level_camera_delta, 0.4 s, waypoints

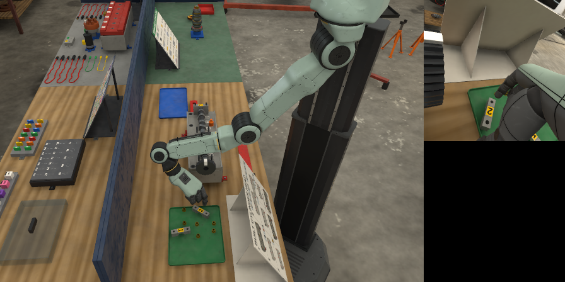R -50 1159 929, 11 99 13, 77 0 -64, 57, tips 20 4 148, 20 108 150, 8 53 90, -13 48 80. Base. Camera 1247, 1 67 74, 100 -2 0

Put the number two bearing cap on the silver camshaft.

R520517478502486499501t500500500i500500500m500500500r500500500 B500500500
